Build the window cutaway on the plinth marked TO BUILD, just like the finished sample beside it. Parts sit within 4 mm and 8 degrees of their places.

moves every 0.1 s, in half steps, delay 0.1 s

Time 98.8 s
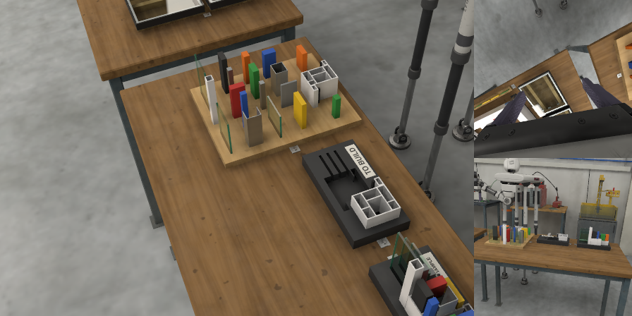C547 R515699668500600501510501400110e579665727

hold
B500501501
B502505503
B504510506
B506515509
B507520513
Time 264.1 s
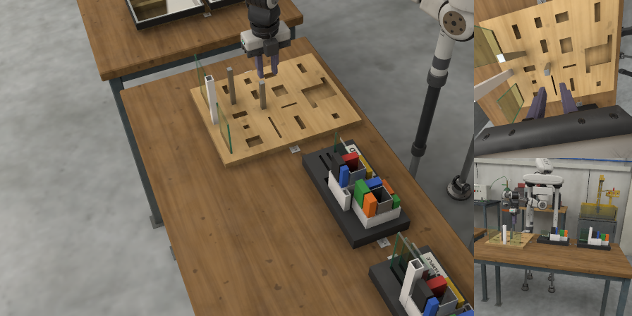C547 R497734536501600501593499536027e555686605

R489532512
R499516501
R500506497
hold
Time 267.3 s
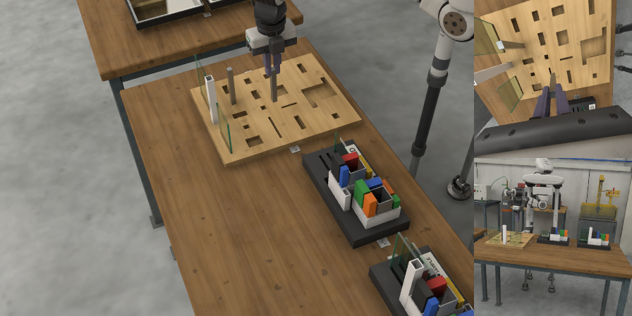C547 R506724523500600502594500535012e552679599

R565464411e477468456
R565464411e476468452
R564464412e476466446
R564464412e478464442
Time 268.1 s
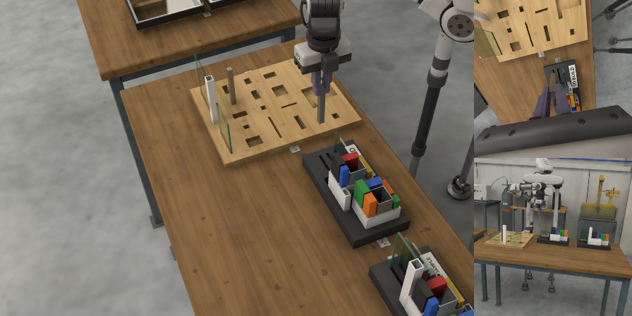C547 R534711485499600502594500534012e543666576

R559536419e463524428
R542568442e473526452
R526588466e480530475
R511592485e483538493
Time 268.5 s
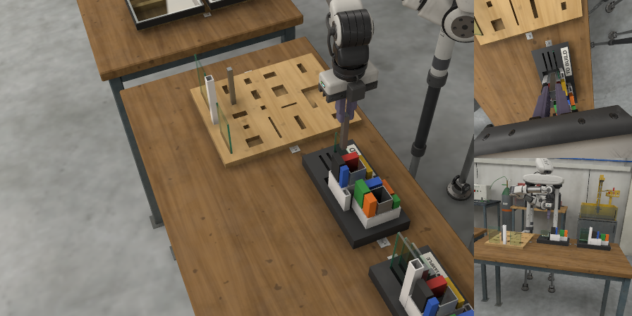C547 R542725474499600502594500535012e537671564

R503582495e487534498
R499560499
R500540500
R500520500
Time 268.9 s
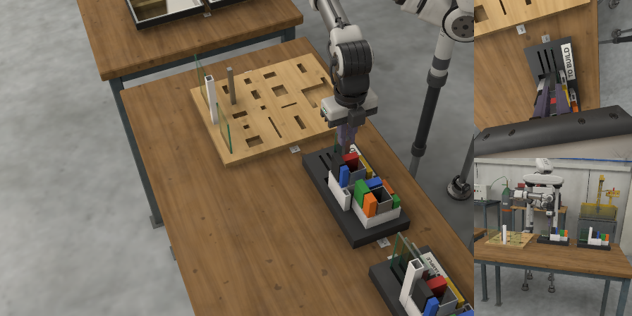C547 R542736474499600502594500534012e535677564

hold
hold
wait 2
R503504497
R506508495
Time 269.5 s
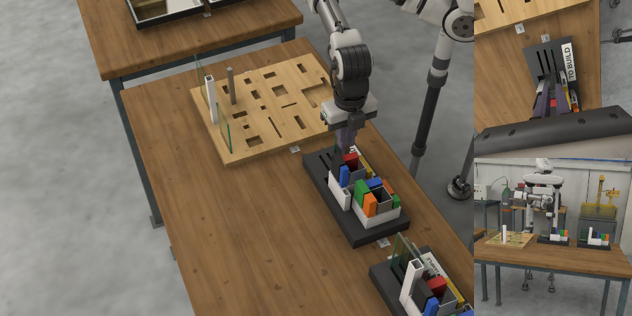C547 R542737474499600501594500535012e535678564

R504510496
R501510499
R500512500
R500512500
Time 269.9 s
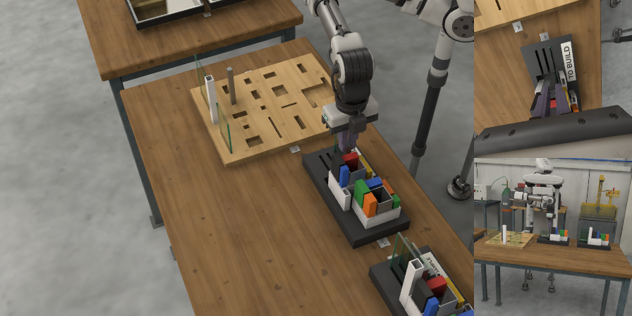C547 R543739473499600501594500535012e534679563

R500508500
hold
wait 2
R500508500
R501516501
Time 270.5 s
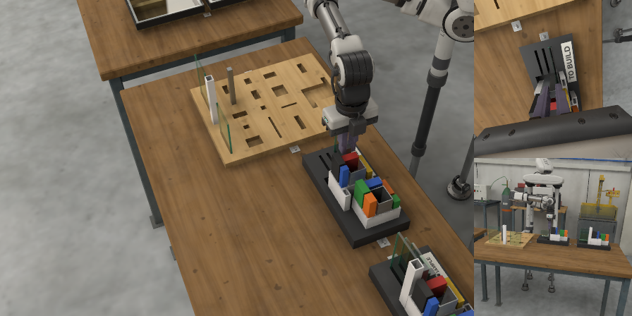C547 R542741473499600501594500535012e534680563

R501522501
R501522501
R500514500
hold
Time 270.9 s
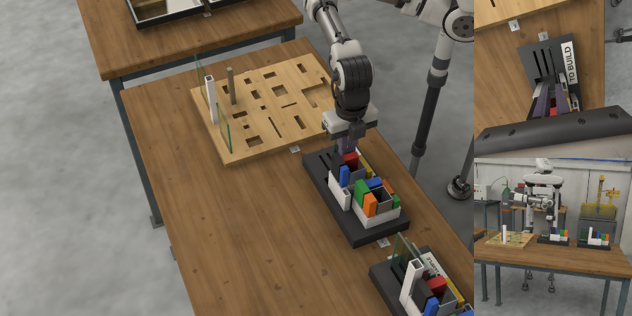C547 R543745474499600501594500535012e533682563

hold
R500504500499498499510
Re501498501
R500504500500500500500
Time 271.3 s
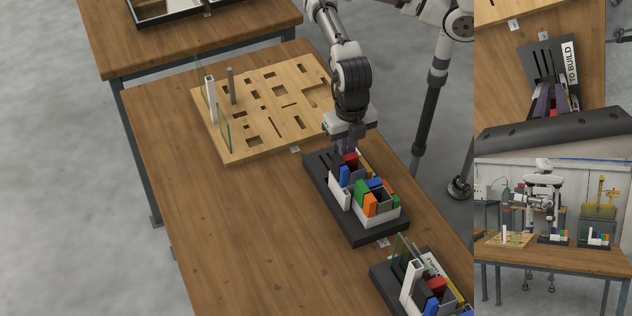C547 R543745474500600501594500535019e533682564

hold
hold
hold
R503490500
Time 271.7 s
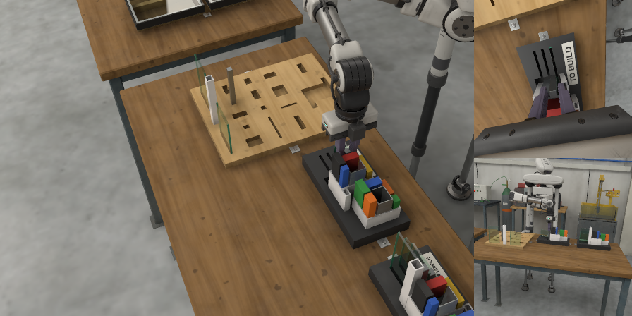C547 R542745474499600501594500535021e534681563

R500476500
R490450504
R475434511e512472516
R446438526e514478528
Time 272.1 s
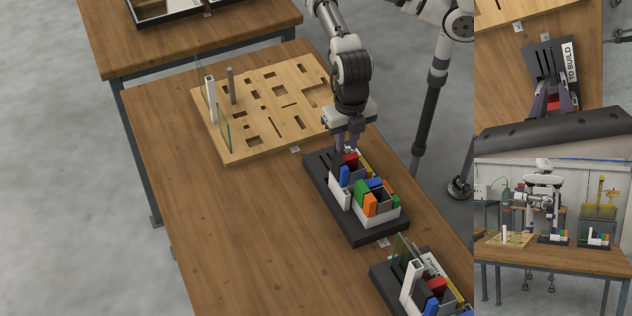C547 R541736475499600501594500535022e535678565

R418456537e513490536
R399474546e510504539
R396486549e509508535
R395492550e507512529
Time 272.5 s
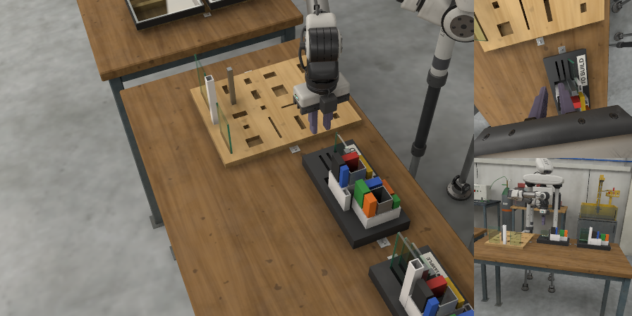C547 R520729484500600501594500535022e537677572

R394492549e504510520
R394492549e502508511
R395492547e501508507
R395492547e497506497
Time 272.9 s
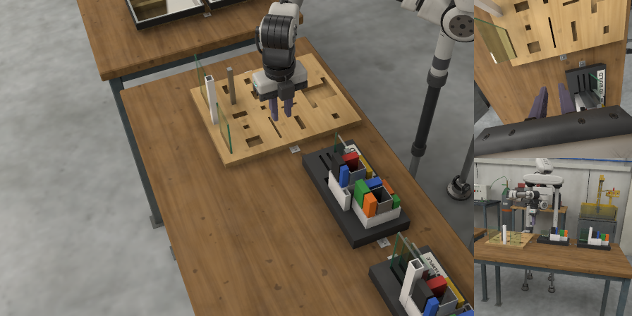C547 R499727494500600501594499535022e538680575

R394494549e495506491
R395500547e492508485
R399510546e488516481
R414528539501500501500e488522481
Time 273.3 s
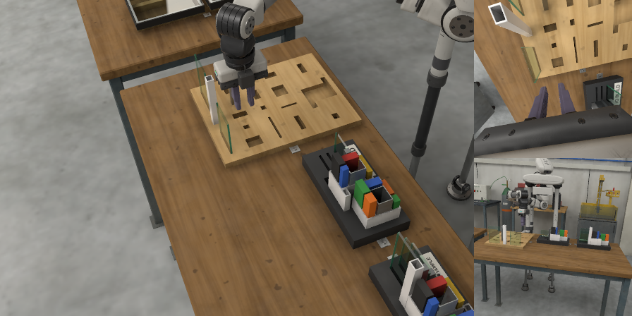C547 R480727502500600501594499535022e536682572

R433544530e488526484
R461546516e492522491
R483534507
R496520501
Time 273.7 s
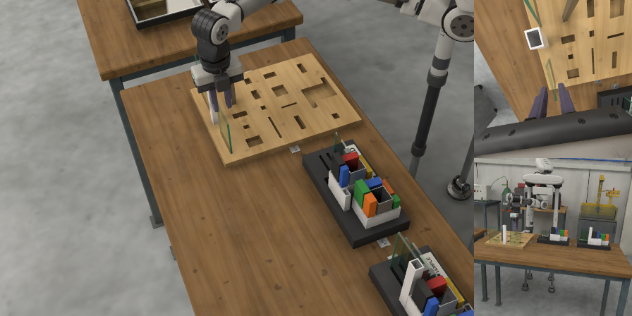C547 R471736506500600501594499535022e534686570

hold
hold
hold
hold
R501506499
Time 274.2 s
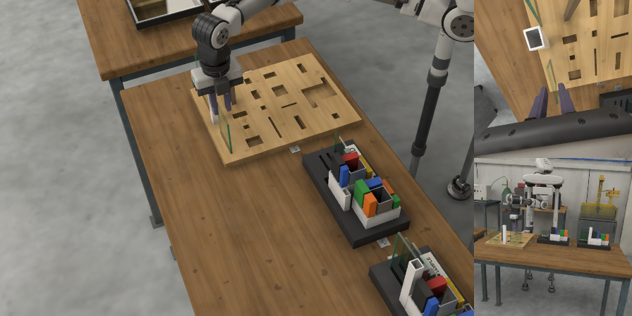C547 R471736506500600501594500535022e534687570

R500514497
R500526497
R499534499
R500532500
